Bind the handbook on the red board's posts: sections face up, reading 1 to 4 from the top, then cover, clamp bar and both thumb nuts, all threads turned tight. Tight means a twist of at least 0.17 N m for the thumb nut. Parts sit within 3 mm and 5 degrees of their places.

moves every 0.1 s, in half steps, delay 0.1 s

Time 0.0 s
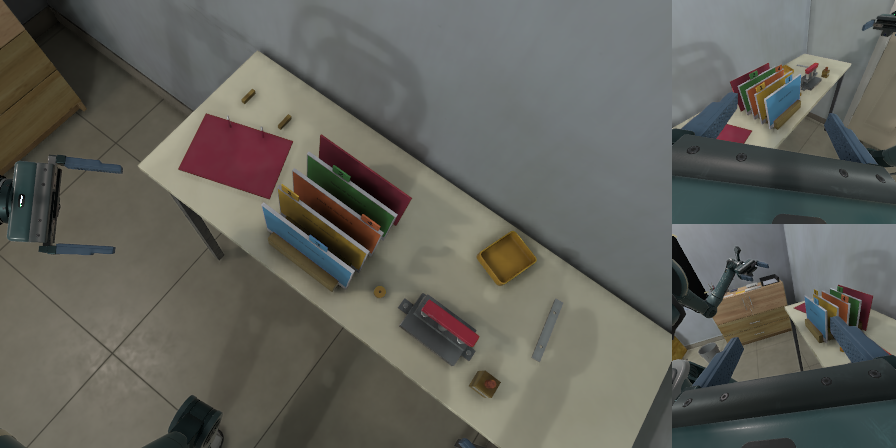C570 R541671225434509575575499566110e537710139 L429669314597523502496526404110e353700256

hold
B500501500
B501503500
B503506500
B505510499
B506513499
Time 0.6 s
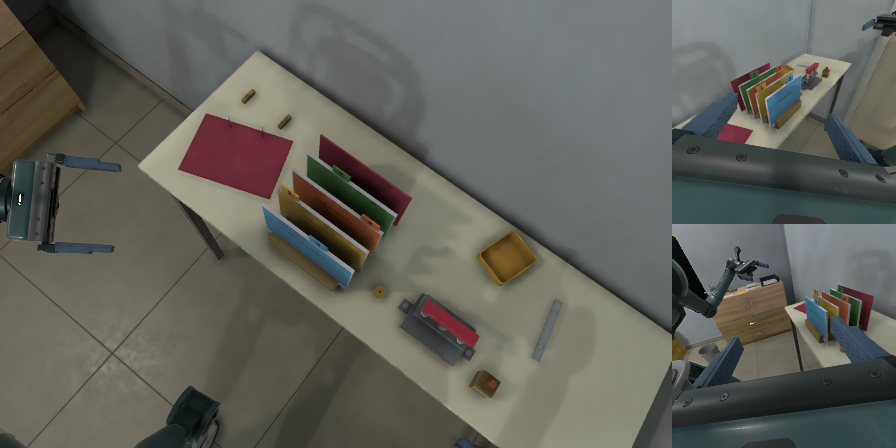C570 R540671226434509575575499566110e536710140 L428669315597523502496526404110e352700257

B507516499
B508519499
B510522499
B511525499
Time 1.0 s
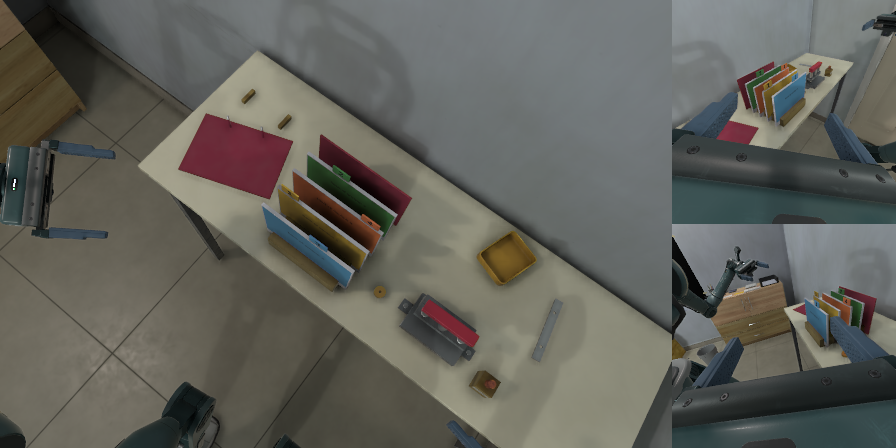C570 R536671232435509575575499566110e532710146 L425669321597523502495526404110e349700264

B512527499
B513529498
B514532498
B515534498
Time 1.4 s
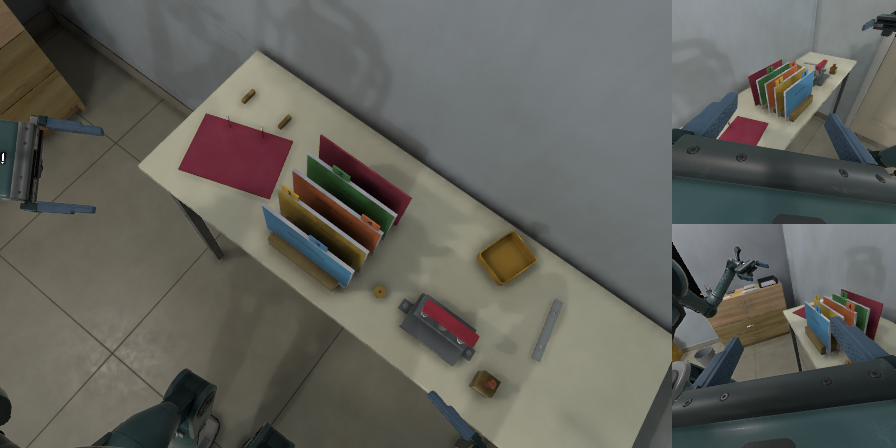C570 R529671242435509575576499565110e525710156 L418669331597523501495526404110e342700274

B516535498
B517537498
B517538498
B517539498
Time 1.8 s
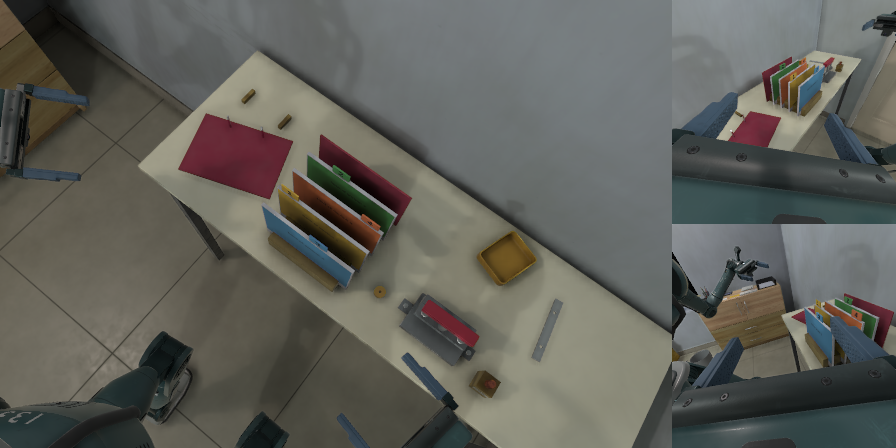C570 R521671255435509576576499565110e516710169 L410669345597523501494526404110e334700288

B518540498
B518541498
B518540498
B518540498
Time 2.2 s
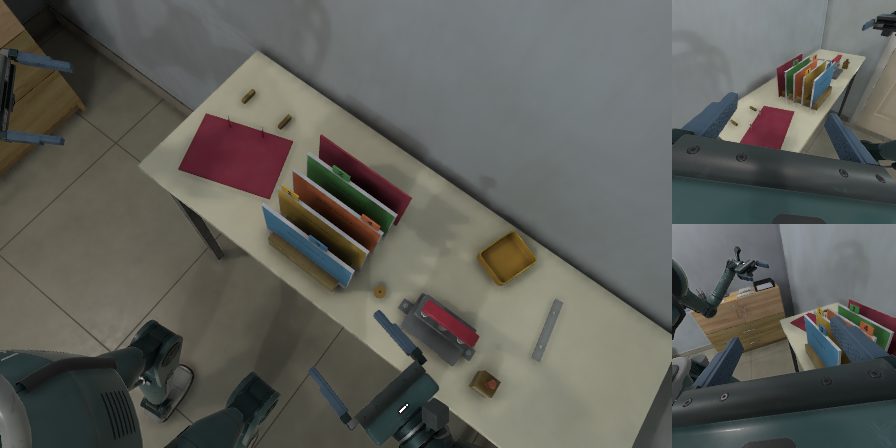C570 R511671270436509576576499565110e505710184 L401669360597523500494526404110e324700305

B518540498
B518540498
B518539498
B517538498
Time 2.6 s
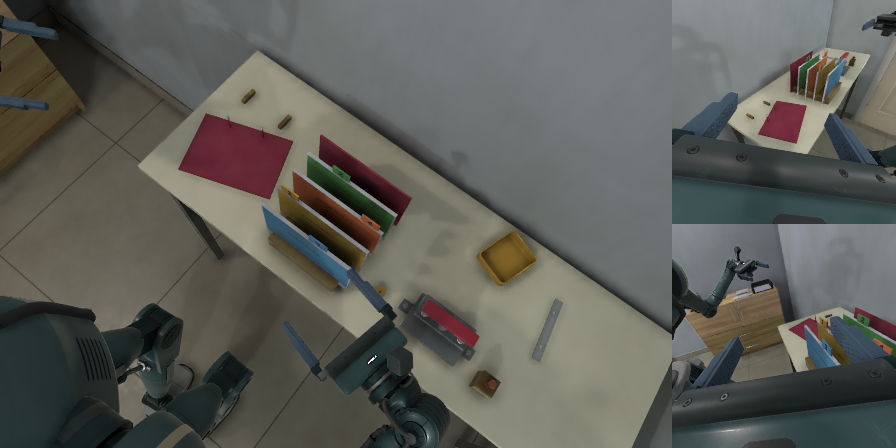C570 R501671285436509577577499564110e495710199 L392669376597523500493526404110e315700321

B516536498
B515534498
B515533498
B514531498
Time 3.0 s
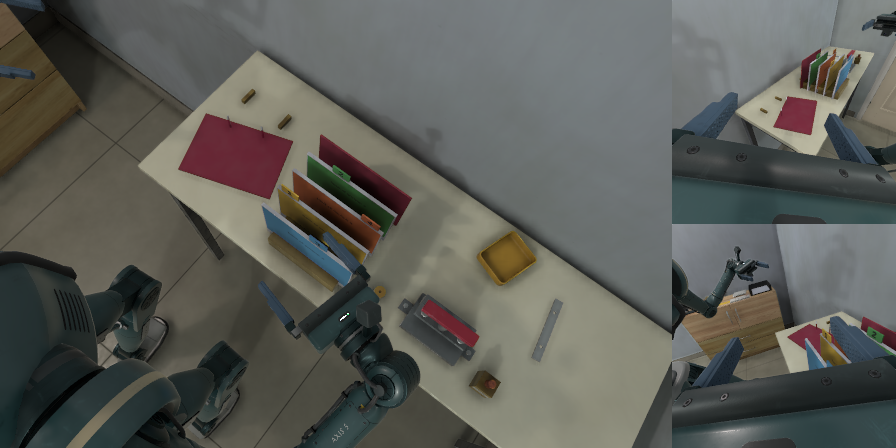C570 R493671299437509577577499564110e486710213 L383669391597523499493526404110e306700336

B513529498
B512526498
B511523499
B509521499
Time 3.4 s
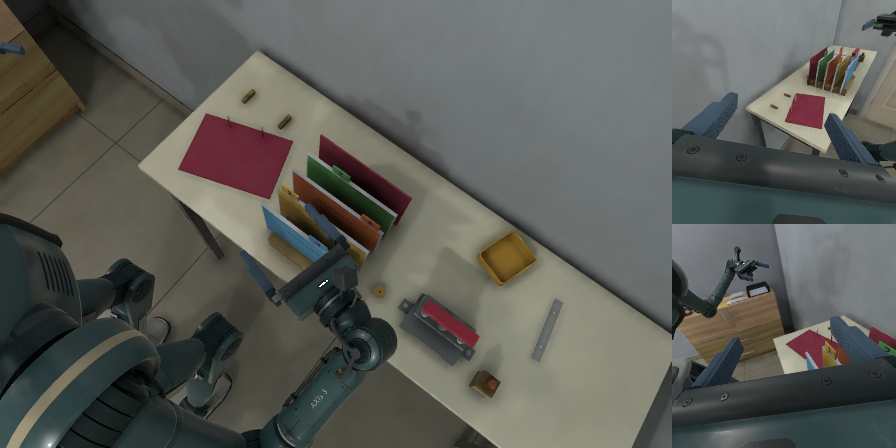C570 R486671310437509577578499563110e479710224 L377669402597523498492526404110e299700348

B508518499
B506515499
B505512500
B504509500
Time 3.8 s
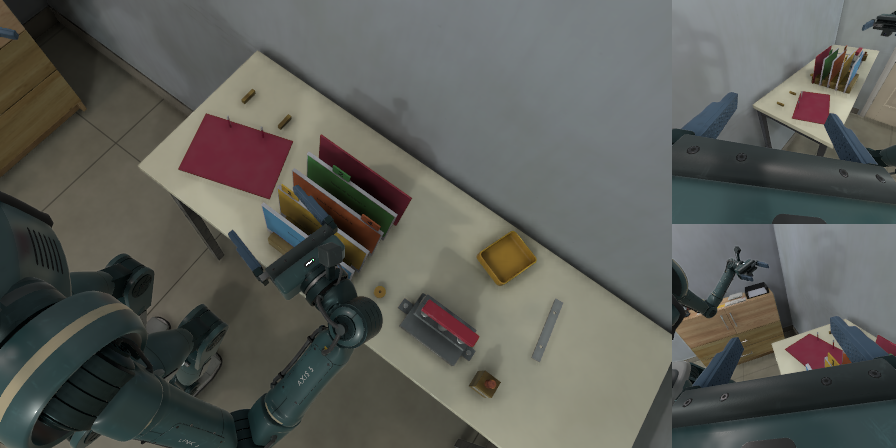C570 R481671317437510577578499563110e474710231 L373669410597523498492526404110e295700355

B503505500
hold
hold
hold
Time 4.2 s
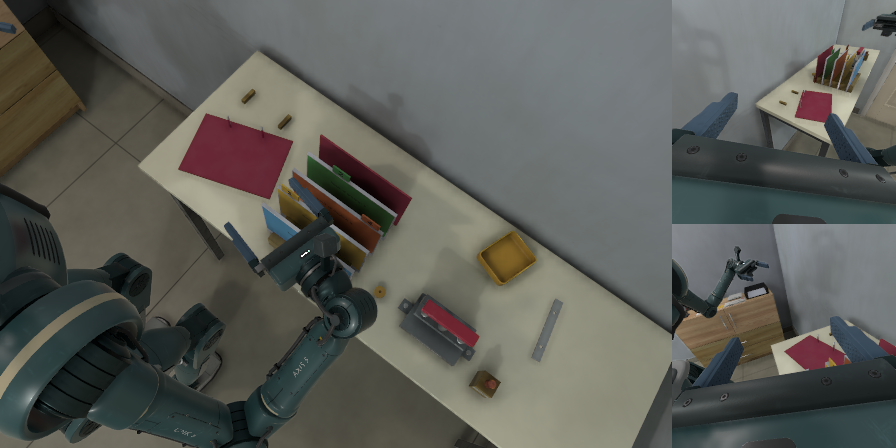C570 R480671319437510577578499563110e473710233 L372669412597523498492526404110e294700358

hold
hold
R507506504496498496460 L514512497497496503460
R517512508488496489460 L528524493495490509460
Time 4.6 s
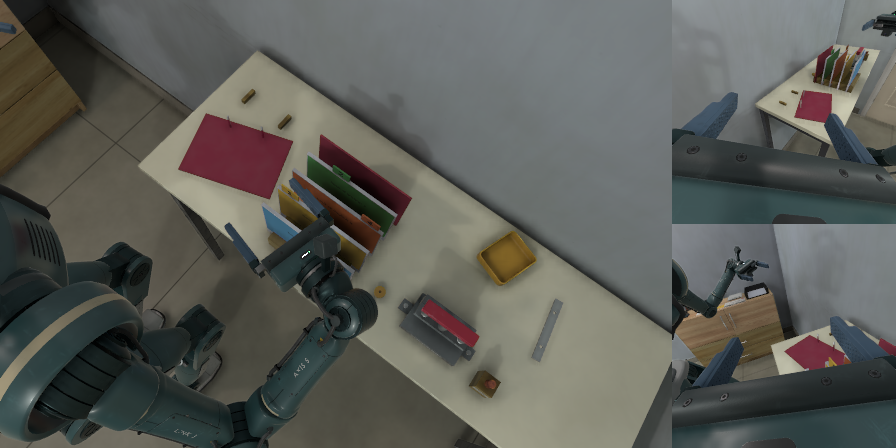C570 R480671319437510577578499563110e473710233 L372669412597523498492526404110e294700358

R530518515484494482460 L546540489491484513460
R539522517480494478460 L559550487488480516460
R542528520475492474460 L567558484485476519460
R544528520474492473460 L569562482484474520460
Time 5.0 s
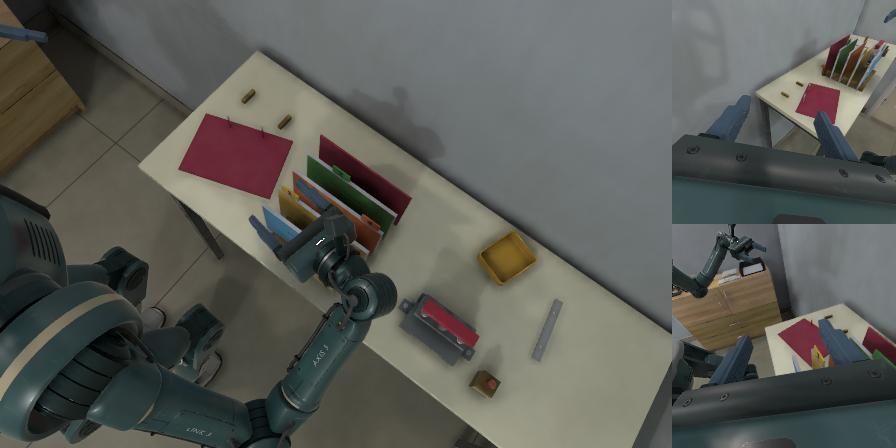C570 R487675322436528572574497567079e482704234 L383678409594533508502519402076e293701355

R547528520472492474460 L570564481484474520460e507500512
R547528520472492474500 L572564482486474520460e523506522
R547528520474494473500 L572564482486474520460e540514527
R549526518474494473500 L570562481484474520460e559524528
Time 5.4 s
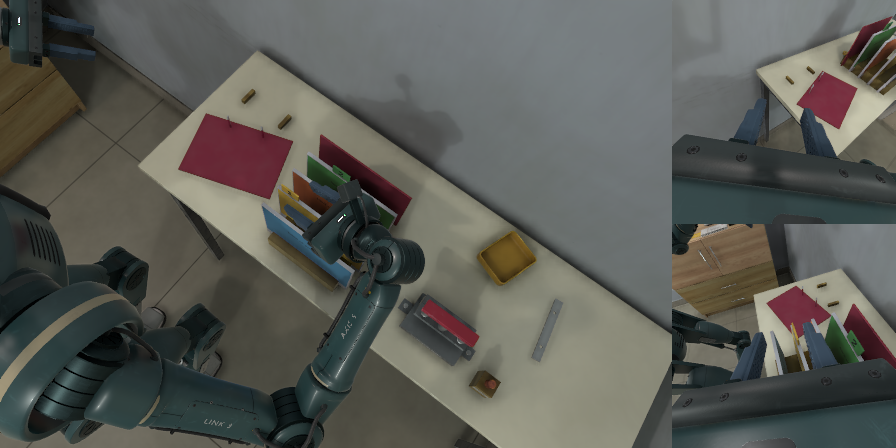C570 R496682326440554559569497573043e494692239 L398691405585548520518509402040e294701358

R549526518474492473500e538448536 L570562481484474520465e577534523
R549526518474492473500e534448537 L569564482484474520500e588538517
R547526517475492474500e528454537 L564560481486474520500
R541524514478494477500e522460535 L557552483488478519500
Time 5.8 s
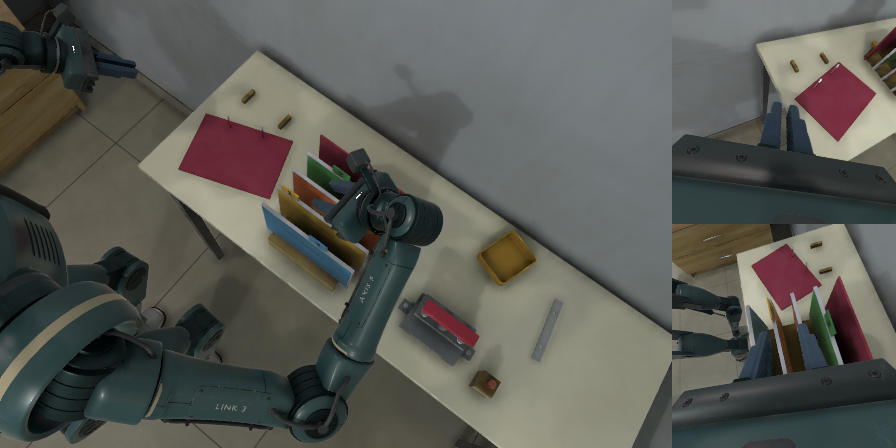C570 R507687330449575543564498577034e502681246 L412705401573563528535502406004e309707362

R531516510484494482500e515468528 L543538486491484513500
R522510509488496486500e509478520 L528526491493488507500
R510506504e506488511 L513514495496494504500
hold
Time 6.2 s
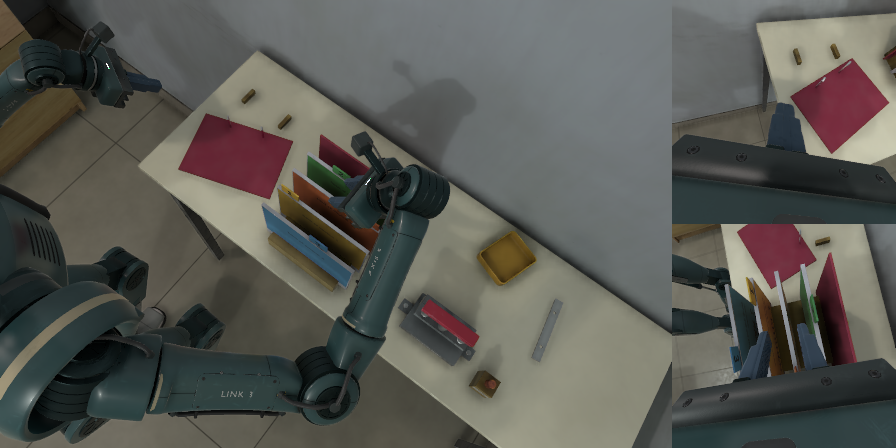C570 R513690332458585532560500580034e506674252 L421712398563570532545500411000e323712363

R500500500
hold
R499500501
R495510506e501496496
R486524512e501494493
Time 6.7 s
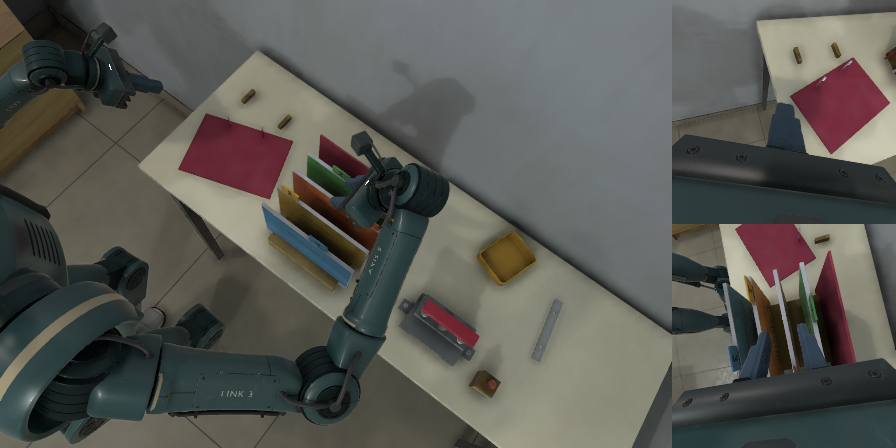C570 R513691332458585532560500580034e506674253 L421712398563571532545500411000e325712363

R481538515e498504496
R478546518500498500500e494516500
R478550518
R479548516
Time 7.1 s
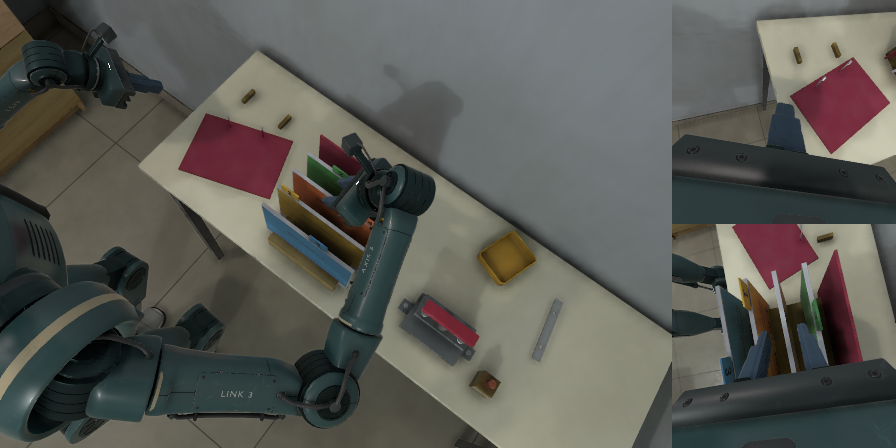C570 R509698335458585532560500580034e505675252 L421712398563571532545500411000e324712363

R483538512
R489528509
R494514503
hold
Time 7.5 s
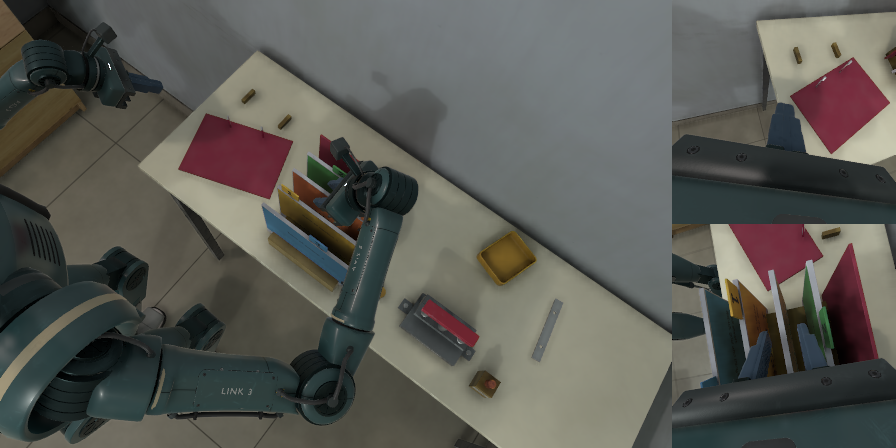C570 R506706338458585532560500580034e504678252 L421712398563571532545500411000e324712363

hold
hold
R501500501500500500466
hold
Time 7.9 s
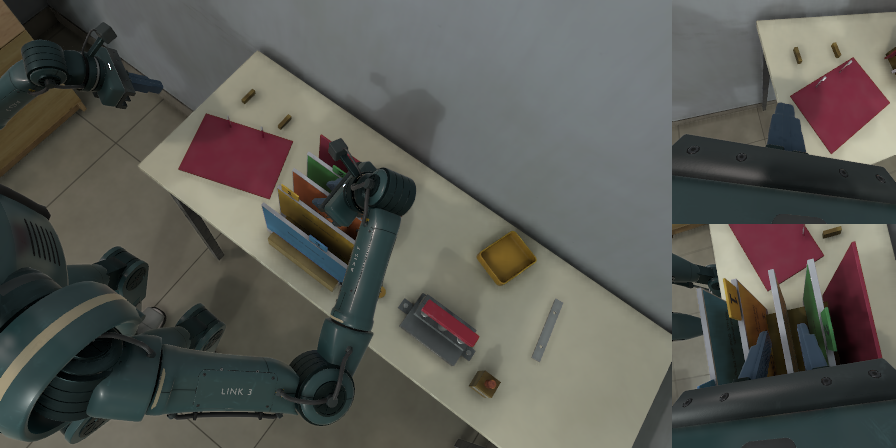C570 R505707338458585532560500580034e504679252 L421712398563571532545500411000e324712363

hold
hold
hold
hold
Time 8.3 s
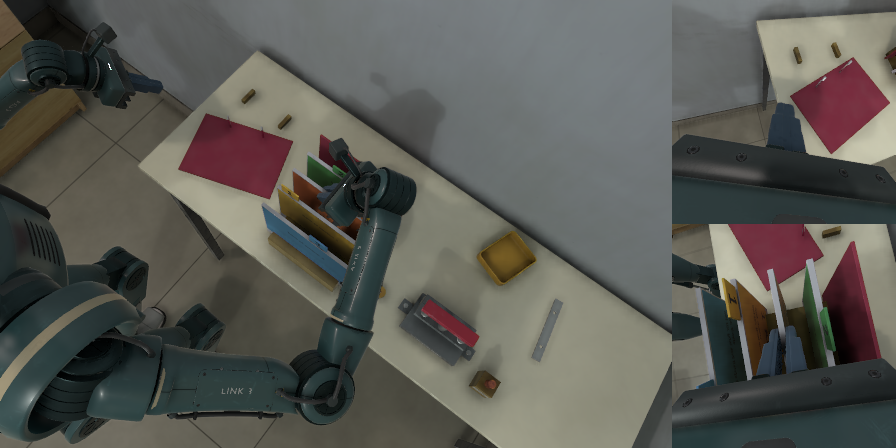C570 R506707338458585532560500580007e504679252 L421712398563571532545500411000e324712363

hold
hold
R500480500
R497460500
R490444507
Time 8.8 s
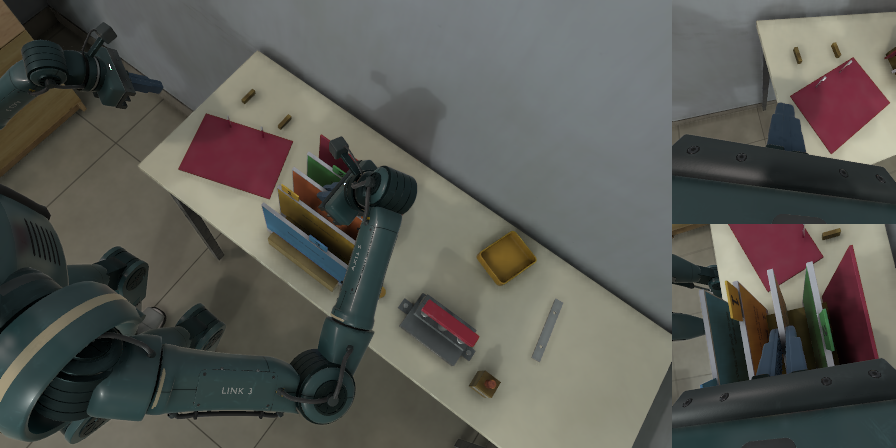C570 R505704338457585532560500580007e504678252 L421712398563571532545500411000e324712363

R476444516
R449458537
R424478555
R410488566 L500500500
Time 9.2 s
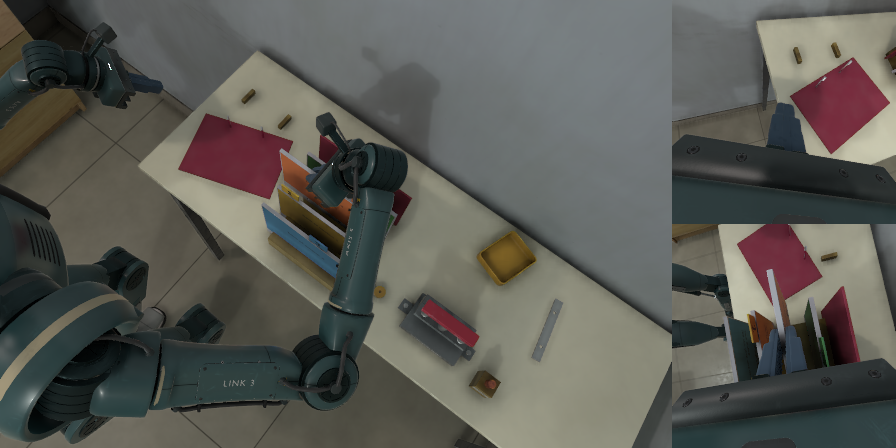C570 R498694344458585532560500580007e505676257 L421712398563571532545500411000e325712363

R409488568
R410488566
R411488565
R411490565506500497500
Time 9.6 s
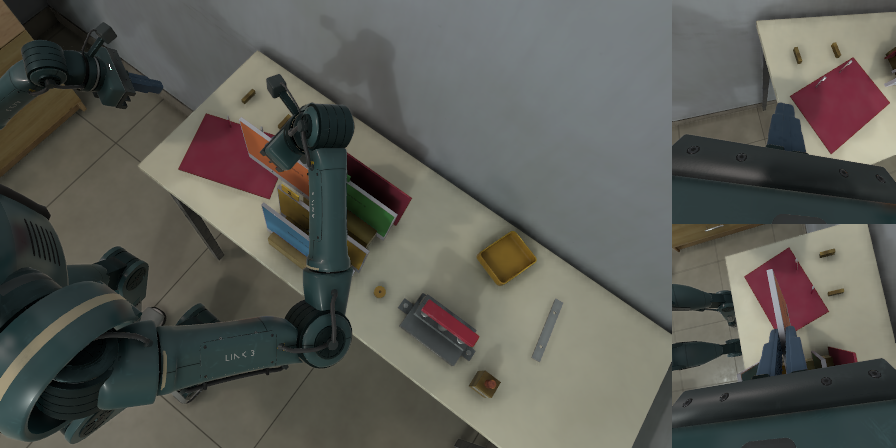C570 R479692358458585532560500580007e503678271 L421712398563571532545500411000e325712363

R414494559512498493500
R425500548521494487500
R439504533528494482500e483522515
R455508521532494481500
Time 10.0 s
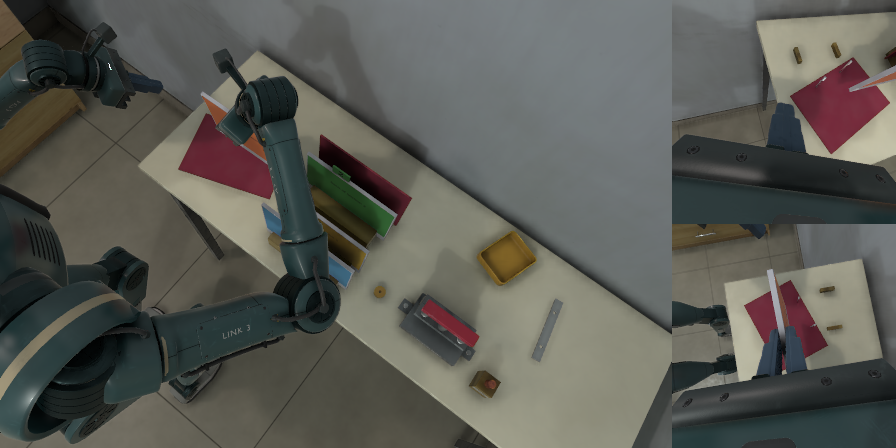C570 R462691369463584540557487581007e499680283 L421712398563571532545500411000e325712363

R465512514533492479500
R476514508533492479500
R482514502532492481500
R486516498533492482500
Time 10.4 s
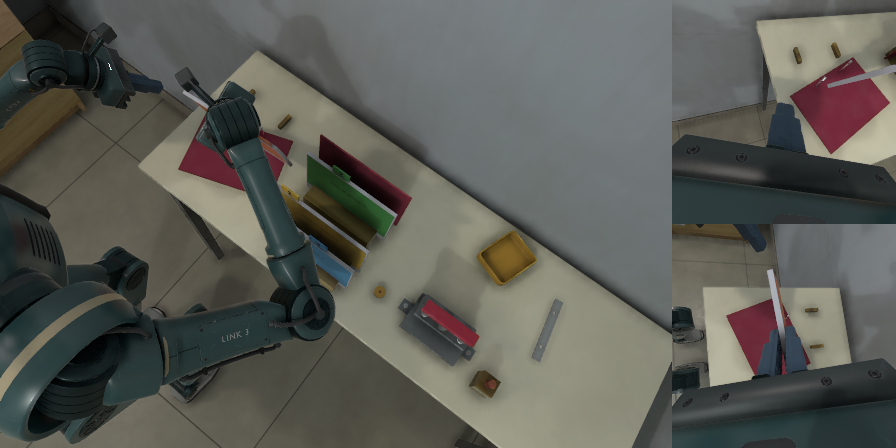C570 R455693372473577558549459577007e497685280 L421712398563571532545500411000e325712363

R489516498533492482500
R491518495533494482500
R491518495532494481500
R493518493532492481500
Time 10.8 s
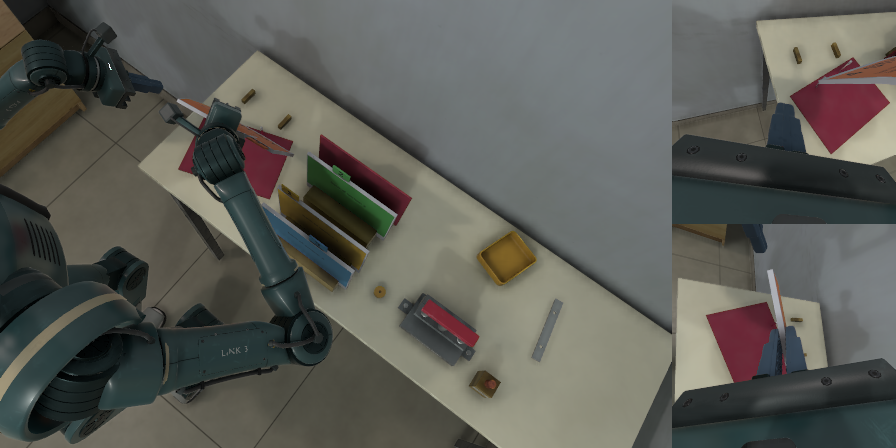C570 R453697371479564574538436567007e497690271 L421712398563571532545500411000e325712363

R494518495533492482500
R494520495532494483500
R493524493533494482500
R493528493535492483500
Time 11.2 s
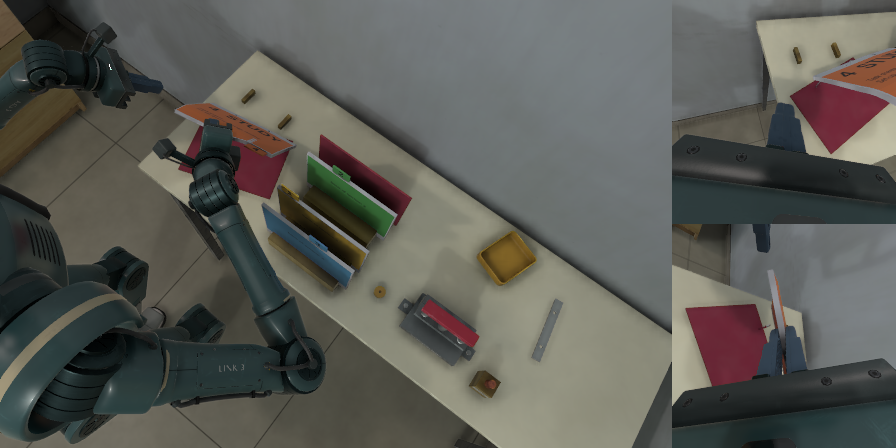C570 R451701370482547586525417551007e494695260 L421712398563571532545500411000e325712363

R493532493535492486500e463538440
R493536493535492486500e446548444
R491538492535492486500e437550447
R493538490536494485500e442542454
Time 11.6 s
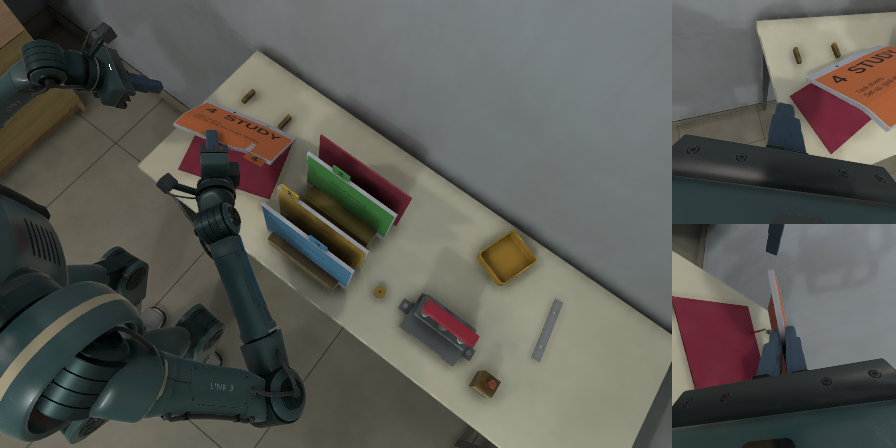C570 R449708368480526594513405529007e487703248 L421712398563571532545500411000e325712363

R493536493535494486500e451532465
R494536495531494488500e465520478
R496536496525496491500
R497534494517496494500
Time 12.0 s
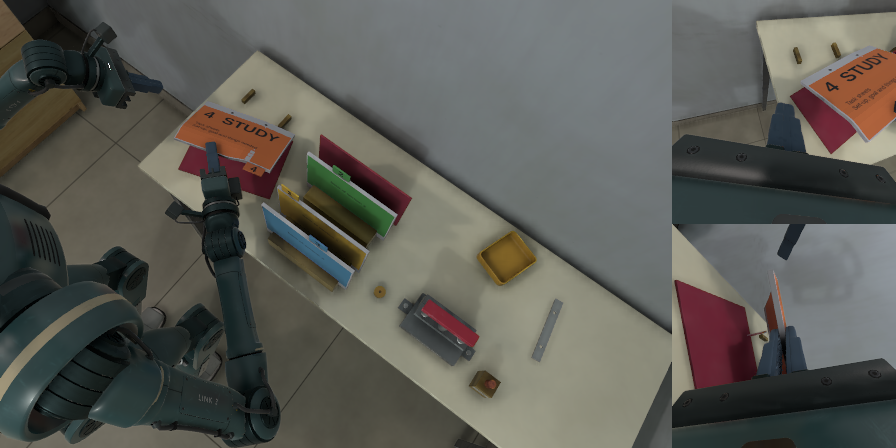C570 R448716367478505597502400506007e476710240 L421712398563571532545500411000e325712363

R499528499508498497500
R500516500
hold
R500500500
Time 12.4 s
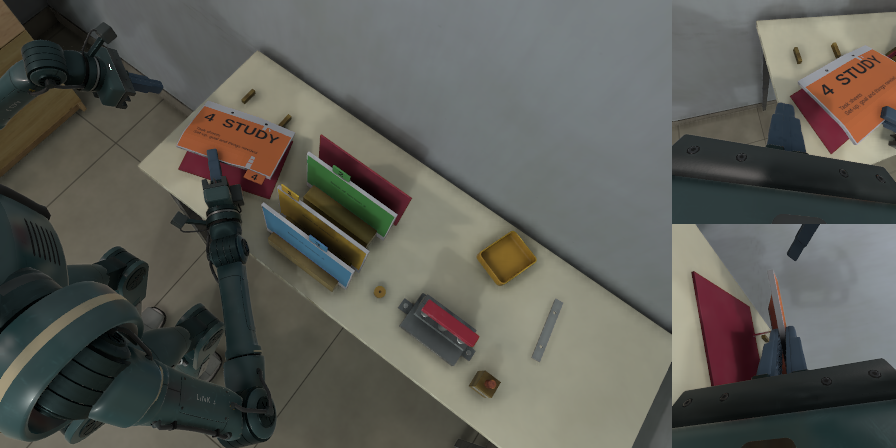C570 R447721366477500597500400500007e475711240 L421712398563571532545500411000e325712363

hold
R500500500
R497502497500498500500
R494506495500496500500
R491508492500496500500e514490500
R491508492500496500500
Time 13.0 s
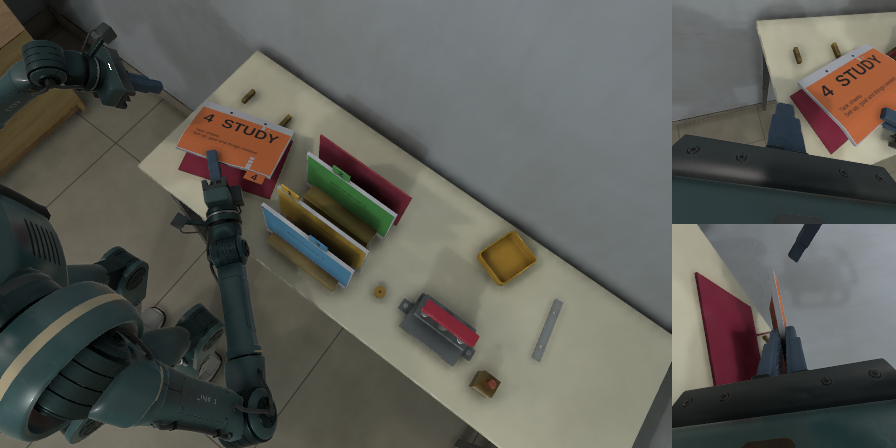C570 R447721366476500597500400500007e475710240 L421712398563571532545500411000e325712363

R496508493
R497508494
R497508494
R497508494
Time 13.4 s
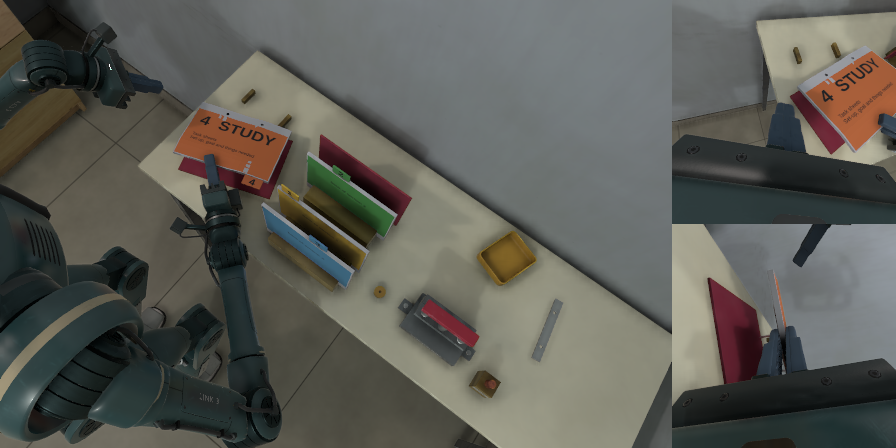C570 R446723364474500597500400500007e477709239 L421712398563571532545500411000e325712363

R497506497
R497504503e506498505
R500504503
R504504501
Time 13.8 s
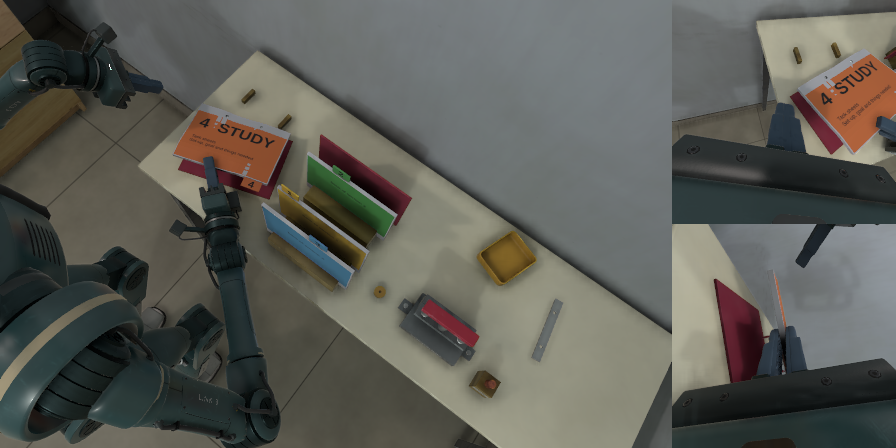C570 R445724364474500597500400500007e477709239 L421712398563571532545500411000e325712363

R506504497
hold
R503502497
hold
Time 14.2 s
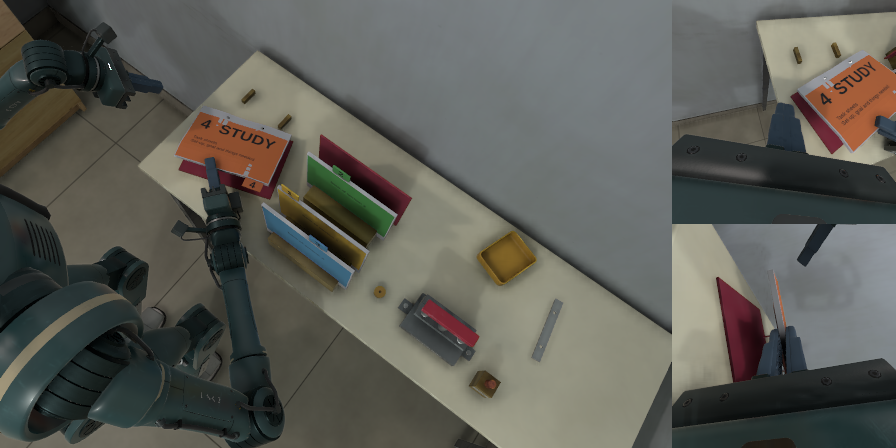C570 R446725364474500596500400500007e478708239 L421712398563571532545500411000e325712363

hold
hold
R501504501493500502527
R500506503486500503500
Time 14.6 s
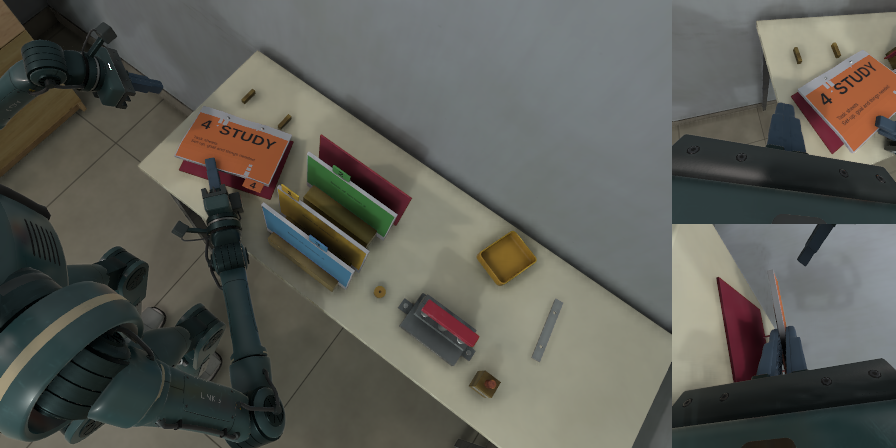C570 R446725364474501596500400501008e478708239 L421712398563571532545500411000e325712363

R502510504476500508500
R502514504469500509500
R500516503465500511500
R499516499464500512500e483512503
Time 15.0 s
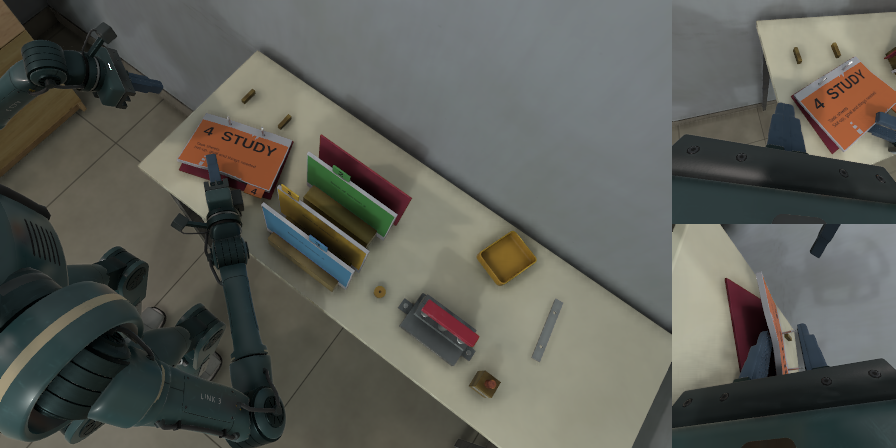C570 R446728364473517595506402520034e479708240 L421712398563571532545500411000e325712363

R497516494462500511500e483512506
R497516492462500511500e492508512
R498514490462502511500e503502517
R495514485462500511500e508500518
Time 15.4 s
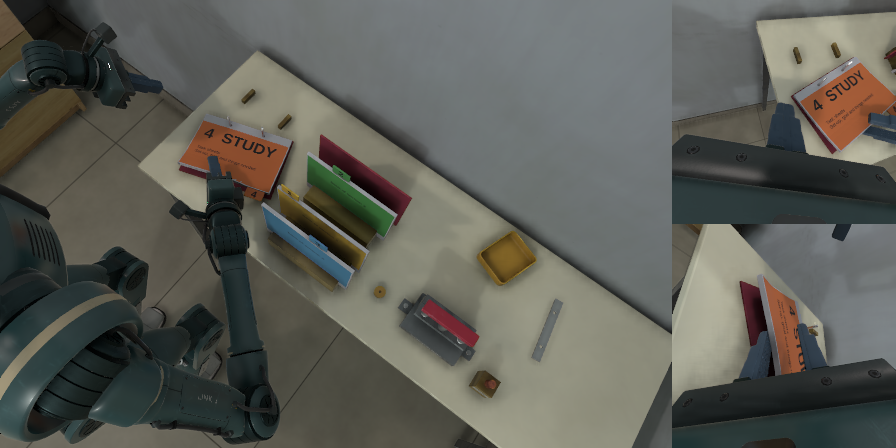C570 R446731363471540587514412545034e476710241 L421712398563571532545500411000e324712363

R492512479462500511500e512496517
R492508473462500511500
R491500469462502511500
R491484469464502512500
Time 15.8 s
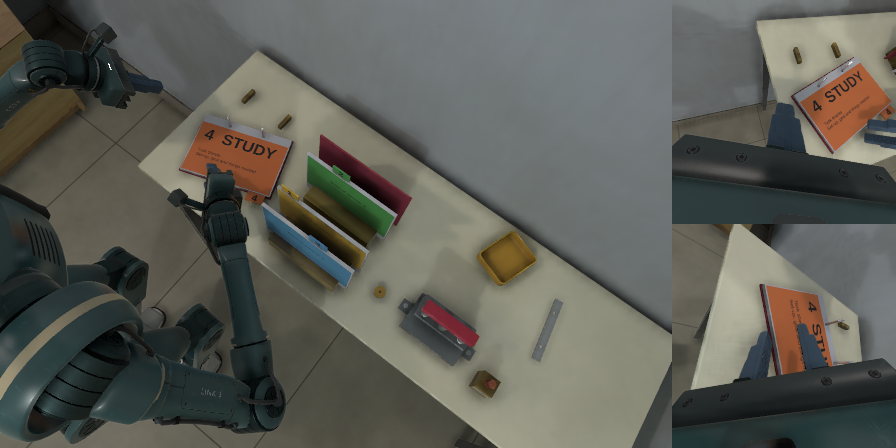C570 R444733358467560573521429567034e478709245 L421712398563571532545500411000e325712363

R488446475468506514500
R491412480472510512500
R497392486474514514500
R502390489474514514500
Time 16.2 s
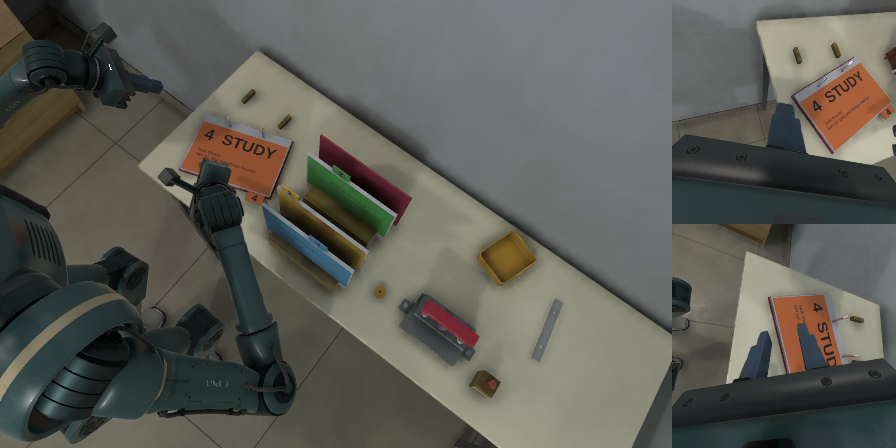C570 R442720353464571560531448580034e483707251 L421712398563571532545500411000e324712363

R510392490471516514500
R517398491469516515500e525464584
R524418489468518517500e521464572
R529436489468518517500e521462553
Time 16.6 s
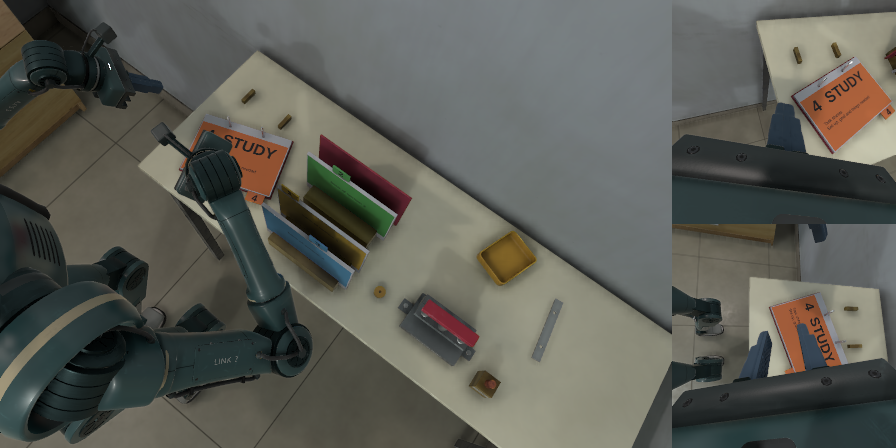C570 R445698351463579549545470584034e489701267 L421712398563571532545500411000e324712363

R539458485468516517500e533452523
R550474479469516515500e546440489
R570490461476514511500e549444448
R585496445485508508500
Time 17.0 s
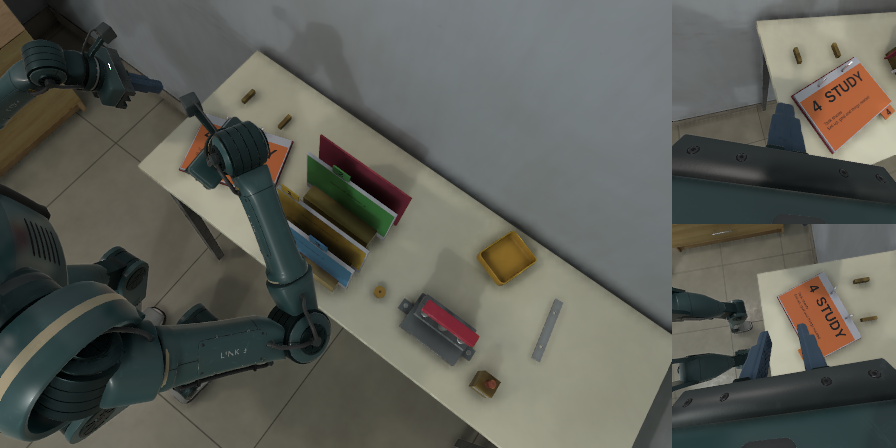C570 R454690347459584535557494582034e496690273 L421712398563571532545500411000e325712363

R594502435493504504500
R593506433
R591508432
R590510434
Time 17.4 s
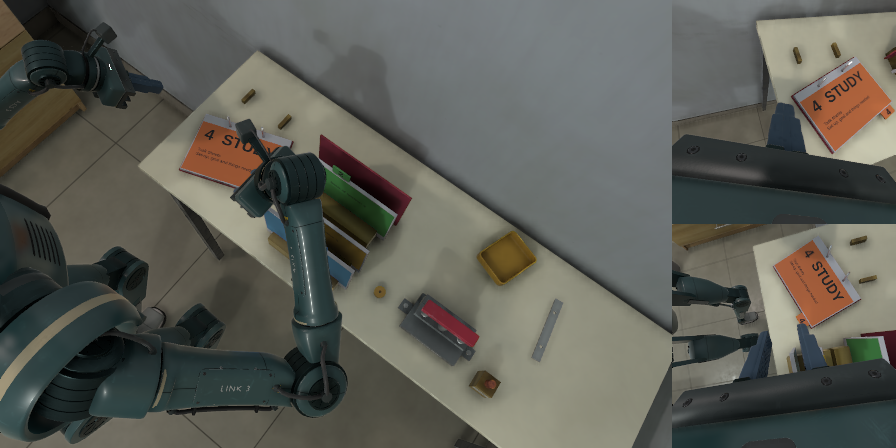C570 R474690334457585532560500580034e502684254 L421712398563571532545500411000e324712363

R583518438
R572528447
R548546466
R524560484499500499500e486512474
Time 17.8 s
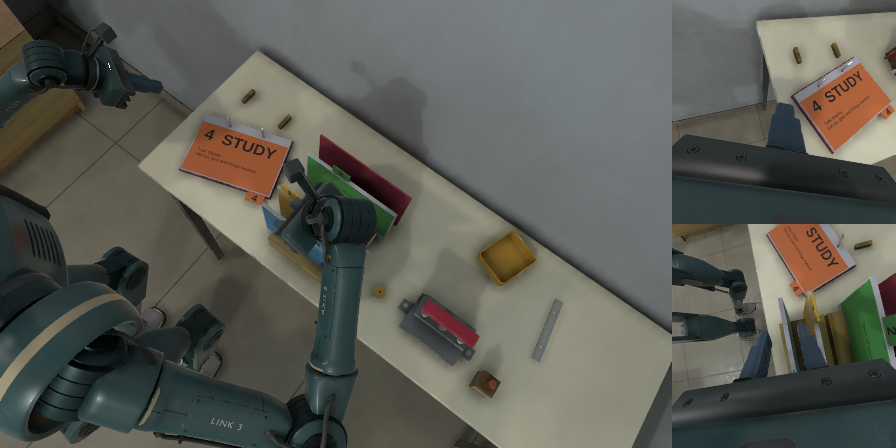C570 R490695321457584532560500580034e502678237 L421712398563571532545500411000e324712363

R507560496
R503546500
R501526499
hold
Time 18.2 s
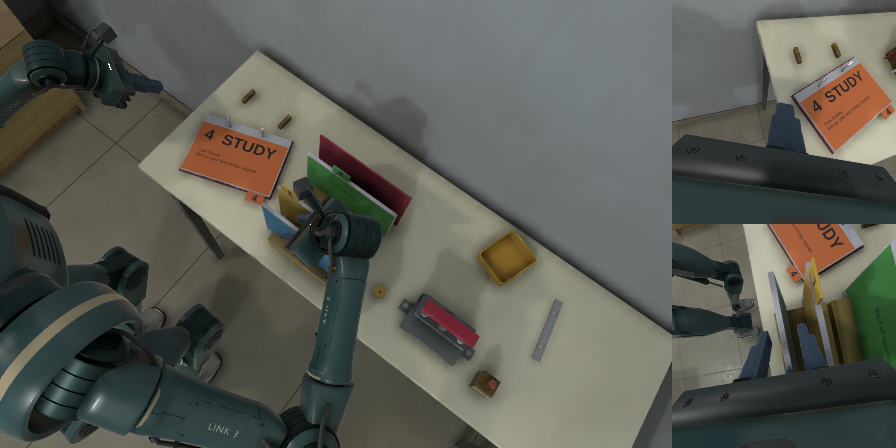C570 R492706320457585532560500580034e499680233 L421712398563571532545500411000e325712363

hold
R500500500
R500500500500500500466
hold
hold
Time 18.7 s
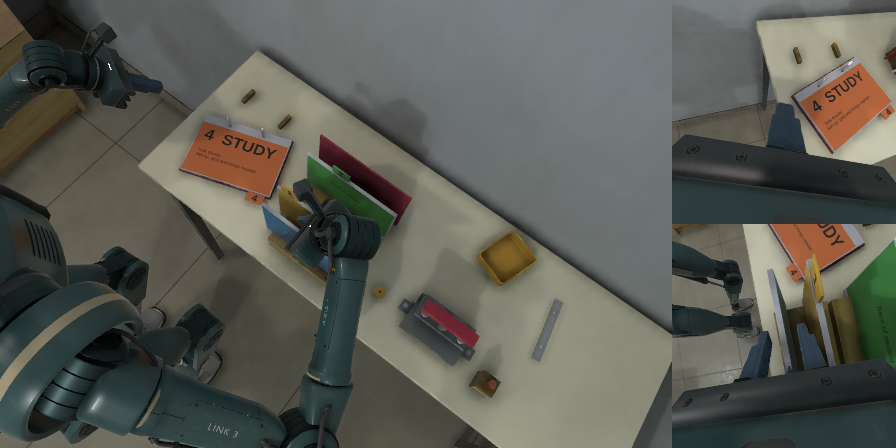C570 R492706320458585532560500580029e499680232 L421712398563571532545500411000e325712363

hold
hold
hold
hold
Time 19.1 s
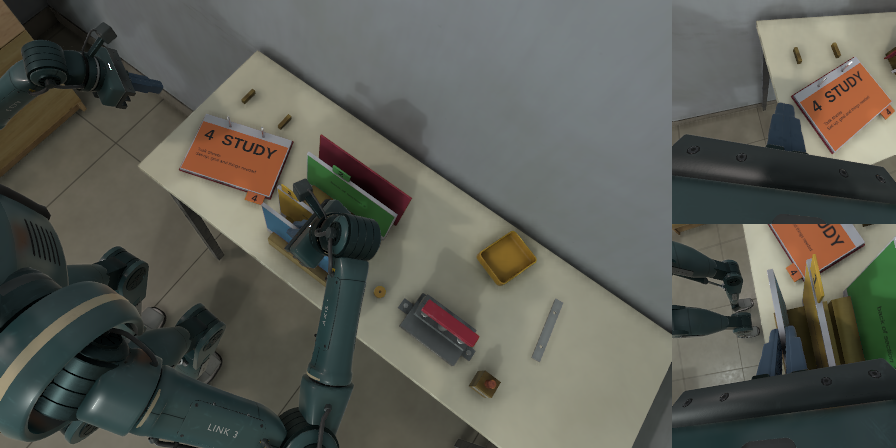C570 R492706320458585532560500580007e499680232 L421712398563571532545500411000e325712363

hold
R500480500
R499460501
R490444507
R475444518
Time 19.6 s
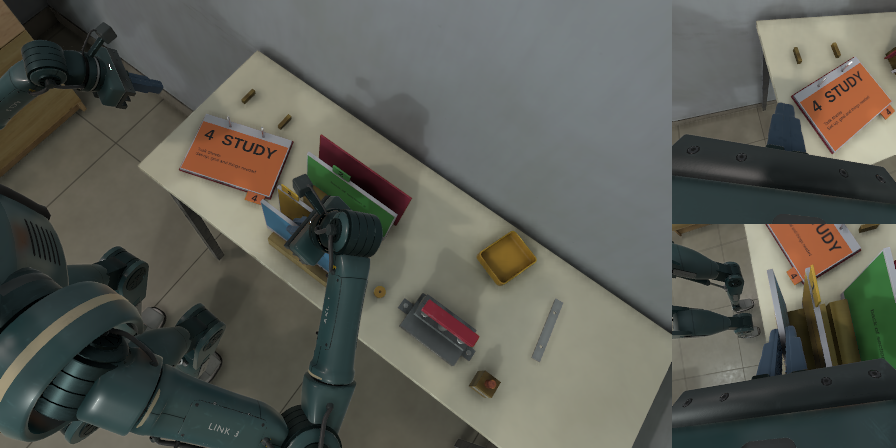C570 R492701320458585532560500580007e500679233 L421712398563571532545500411000e325712363

R447460538
R423478556
R411488565
R410488566
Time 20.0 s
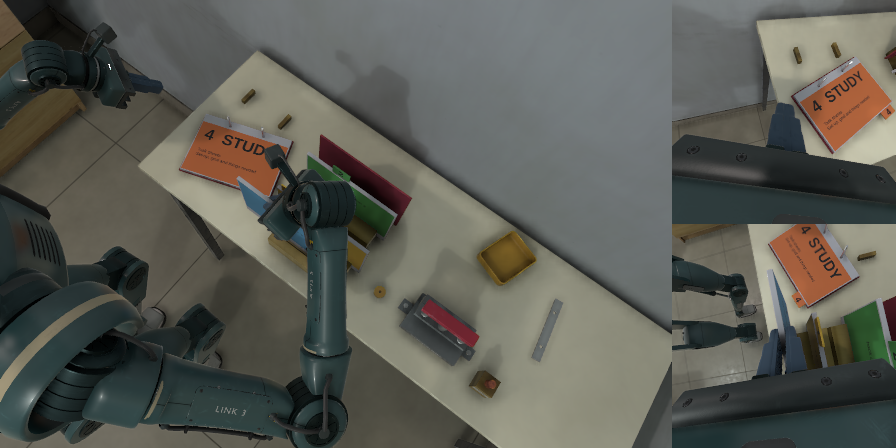C570 R480694329458585531560500580007e502681243 L421712398563571532545500411000e325712363

R410488566
R412488568e483524600
R412490568506498497500
R417494568512498493500
